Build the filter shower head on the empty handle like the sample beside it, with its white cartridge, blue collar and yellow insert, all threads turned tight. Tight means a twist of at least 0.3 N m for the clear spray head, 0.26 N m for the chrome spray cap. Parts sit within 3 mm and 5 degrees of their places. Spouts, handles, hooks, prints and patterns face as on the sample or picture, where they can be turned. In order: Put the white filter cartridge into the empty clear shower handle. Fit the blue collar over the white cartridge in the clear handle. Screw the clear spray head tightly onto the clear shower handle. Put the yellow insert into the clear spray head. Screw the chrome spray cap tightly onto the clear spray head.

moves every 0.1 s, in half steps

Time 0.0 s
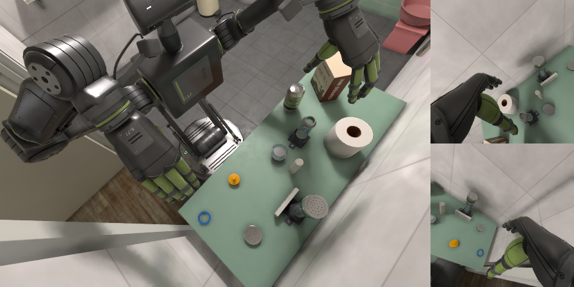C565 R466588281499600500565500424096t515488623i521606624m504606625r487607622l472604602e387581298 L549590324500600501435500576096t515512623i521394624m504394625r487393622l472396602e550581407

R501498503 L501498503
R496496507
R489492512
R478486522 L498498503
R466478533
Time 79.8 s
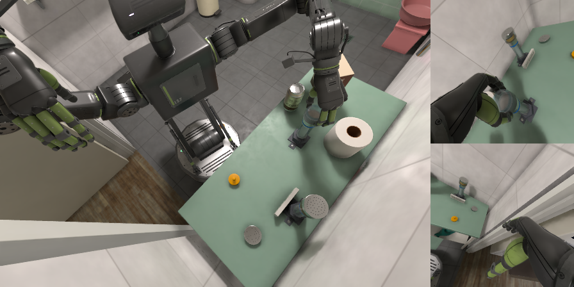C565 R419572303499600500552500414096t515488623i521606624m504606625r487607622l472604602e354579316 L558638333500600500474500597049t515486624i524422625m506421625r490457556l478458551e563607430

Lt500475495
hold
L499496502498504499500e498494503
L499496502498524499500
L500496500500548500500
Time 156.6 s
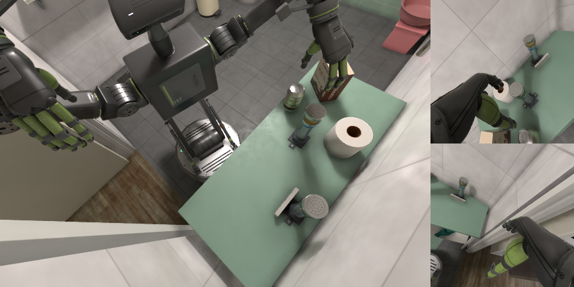C565 R419572303499600500552500414096t515488623i521606624m504606625r487607622l472604602e354579316 L554611348500600499448500586084t515503625i523404625m506403626r490460566l479461560e558598436

hold
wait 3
L499498497
hold
hold
hold
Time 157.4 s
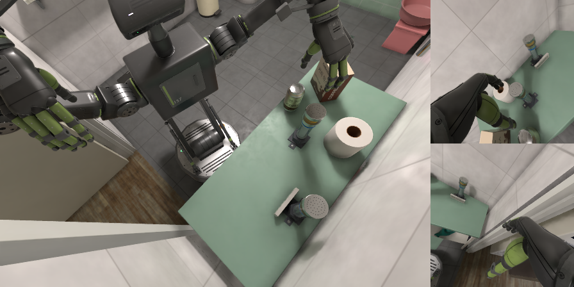C565 R419572303499600500552500414096t515488623i521606624m504606625r487607622l472604602e354579316 L554610348500600500449500586084t515503625i523404625m506403626r490460566l479461560e558598435

hold
hold
hold
hold
hold
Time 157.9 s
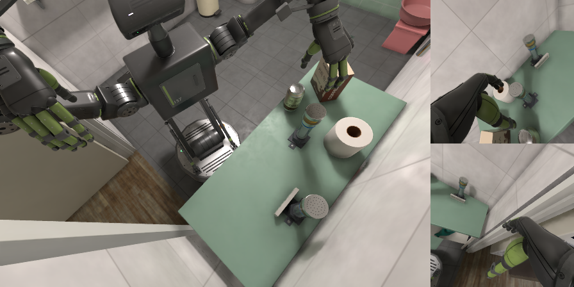C565 R419572303499600500552500414096t515488623i521606624m504606625r487607622l472604602e354579316 L554610348500600500449500586084t515503625i523404625m506403626r490460566l479461560e558598435

done
